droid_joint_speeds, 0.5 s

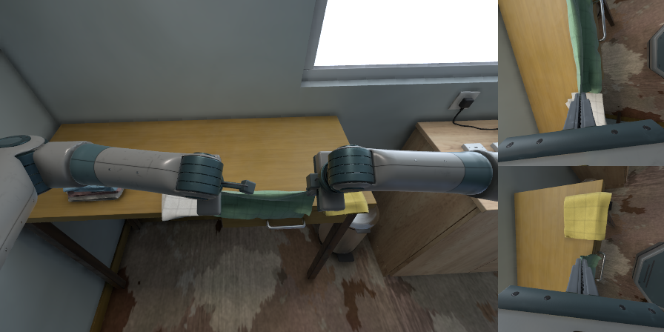R joints 65 47 -84 137 43 -93 -2, 519 -200 927, 45 -1 -90, -89 3 -45, 2. L joints 71 26 -91 130 41 -100 9, 527 66 932, 49 0 -87, -87 2 -49, 2. Torso joints 766. Base. Head -3 49. Camera 134 -5 1489, 66 -3 -75, -5 -100 0

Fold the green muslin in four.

[-0.03, 0.01, -0.04, 0.08, -0.14, -0.04, 0.02, 0.96, -0.03, -0.02, -0.06, 0.09, -0.15, -0.10, 0.10, 0.96, 0.000, 0.000, 0.000, 0.000, 0.00, 0.00]
